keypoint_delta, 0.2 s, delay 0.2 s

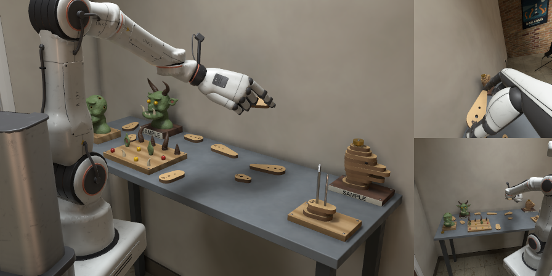R 136 383 1380, 51 60 62, 78 0 -63, 80, tips 22 -3 178, 21 134 180, 9 64 89, -14 61 79, -31 59 72. Base. Camera 1513, 0 35 94, 100 1 0

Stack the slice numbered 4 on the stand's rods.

R555490395515500489490500506t500506501i500494501m500500500r500500499l501500501 B500500500
